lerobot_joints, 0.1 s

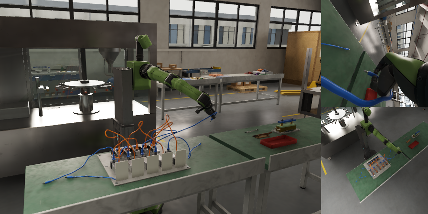R joints -42 88 32 82 14, 314 -707 1124, 62 -22 -76, 34 94 0, 0, tips 19 37 106, 18 57 108, 7 45 63, -10 43 56. Torso joints 857. Base. Camera -812 -2067 1629, 44 86 -24, 89 -46 1
{"j1.pos": -41.9, "j2.pos": 87.9, "j3.pos": 31.6, "j4.pos": 81.5, "j5.pos": 13.8, "grip.pos": 0, "thumb_x.pos": 18.5, "thumb_y.pos": 37.5, "thumb_z.pos": 105.8, "index_x.pos": 18.4, "index_y.pos": 56.5, "index_z.pos": 108.3, "middle_x.pos": 6.5, "middle_y.pos": 45.3, "middle_z.pos": 62.7, "ring_x.pos": -10.2, "ring_y.pos": 43.1, "ring_z.pos": 55.7, "t1.pos": 856.7, "forward.pos": 0.0, "left.pos": 0.0, "turn_left.pos": 0.0}

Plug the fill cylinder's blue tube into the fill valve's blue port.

{"j1.pos": -40.8, "j2.pos": 88.6, "j3.pos": 28.6, "j4.pos": 85.7, "j5.pos": 6.0, "grip.pos": 0, "thumb_x.pos": 22.7, "thumb_y.pos": 65.0, "thumb_z.pos": 84.6, "index_x.pos": 25.8, "index_y.pos": 28.2, "index_z.pos": 84.8, "middle_x.pos": 6.5, "middle_y.pos": 45.4, "middle_z.pos": 62.8, "ring_x.pos": -10.2, "ring_y.pos": 43.1, "ring_z.pos": 55.7, "t1.pos": 856.7, "forward.pos": 0.0, "left.pos": 0.0, "turn_left.pos": 0.0}
